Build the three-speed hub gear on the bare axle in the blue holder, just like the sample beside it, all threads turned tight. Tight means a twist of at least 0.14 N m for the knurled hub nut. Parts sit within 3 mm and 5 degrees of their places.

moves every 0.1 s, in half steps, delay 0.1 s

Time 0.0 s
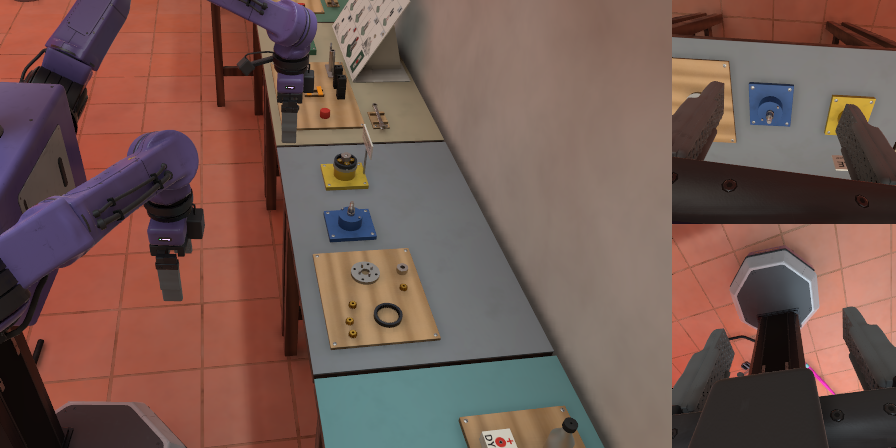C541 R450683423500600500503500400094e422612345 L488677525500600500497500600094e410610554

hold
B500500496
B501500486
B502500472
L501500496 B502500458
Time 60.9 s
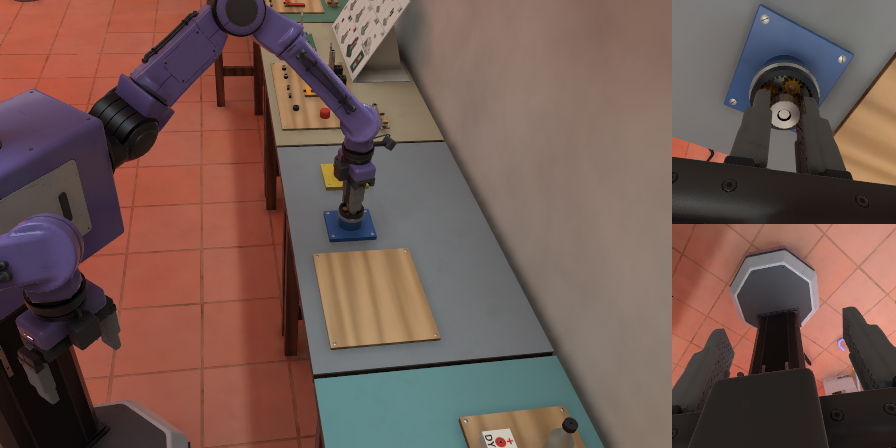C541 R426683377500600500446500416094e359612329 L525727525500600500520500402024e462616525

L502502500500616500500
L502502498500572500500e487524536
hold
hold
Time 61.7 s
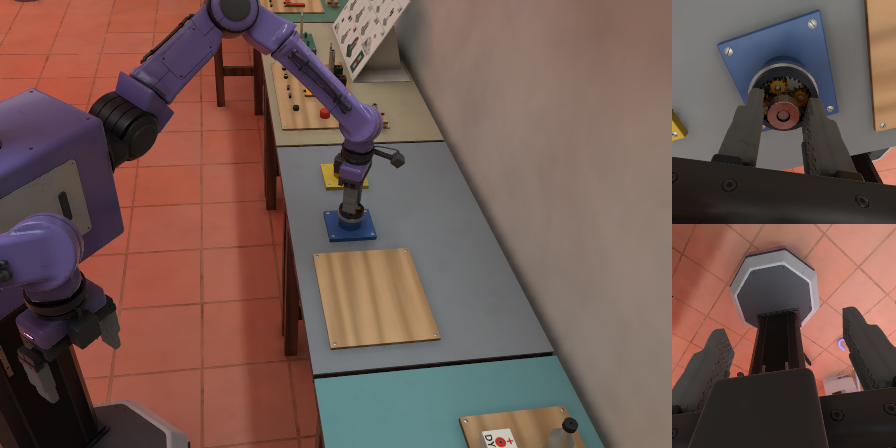C541 R426683377500600500446500416094e359612329 L525727525500600500467500405034e460620532

L500500500500452500500
L498500500500408500500
L500498500500376500500
L500498500502366500500
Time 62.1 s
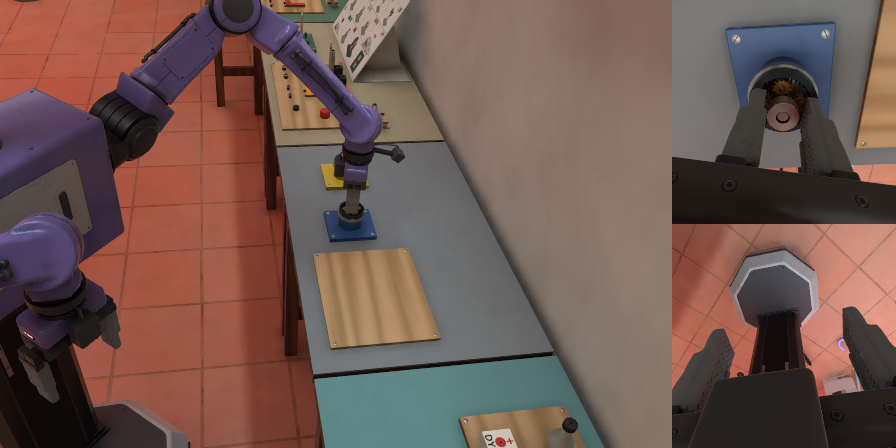C541 R426683377500600500446500416094e359612329 L525727525500600500512500401031e462617527

L500498500502366500500
L500500500502366500500
L500500500500366498500
L500500500500366498500
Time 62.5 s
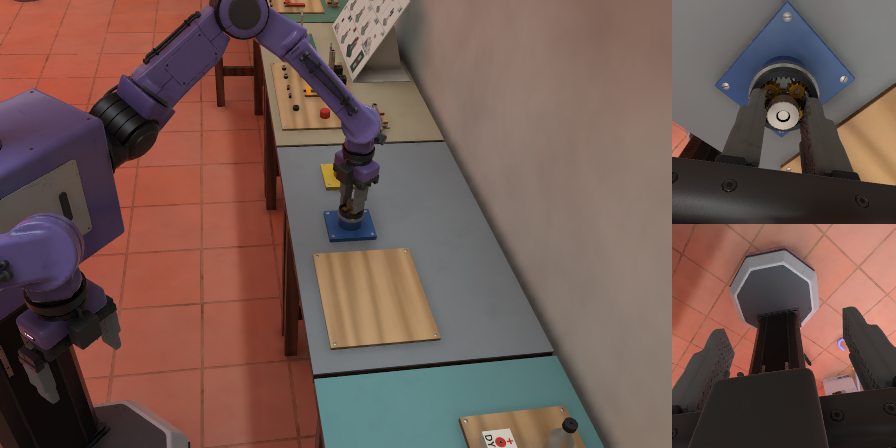C541 R426683377500600500446500416094e359612329 L525727525500600501575501434031e465614519

L500500500500366498500
L500500500500366500500
L500500500500366500500
L500498500500366500500
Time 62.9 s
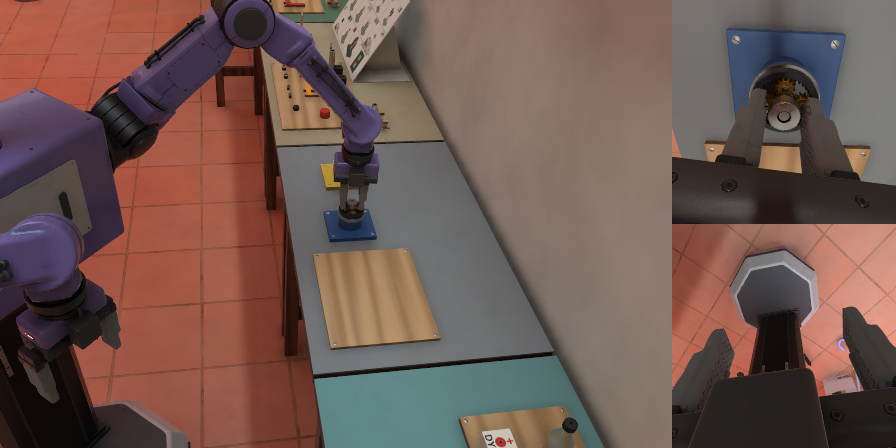C541 R426683377500600500446500416094e359612329 L525727525500600500599500512031e469612509

L500498500500364500500e519504438
L500498500500364500500
L500500500500366500500
L500500500500366500500
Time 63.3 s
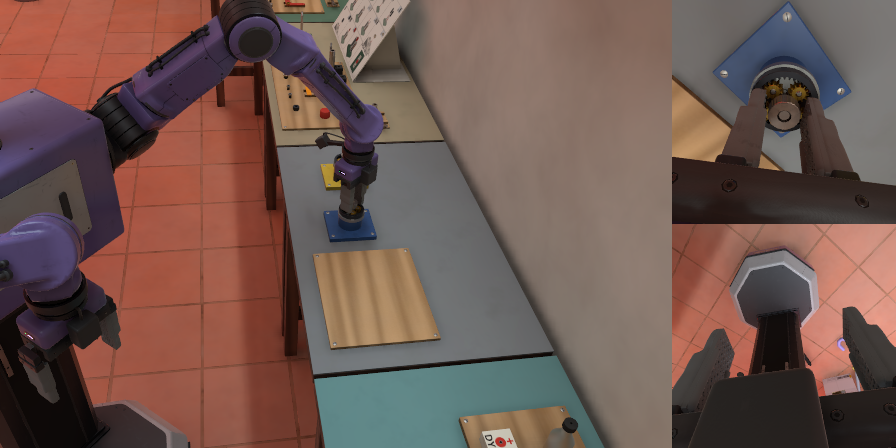C541 R426683377500600500446500416094e359612329 L525727525500600501557500582031e472612498

L500500500500366500500
L500500500500366500500
L500500500500366500500e513518452
L500500500500366500500
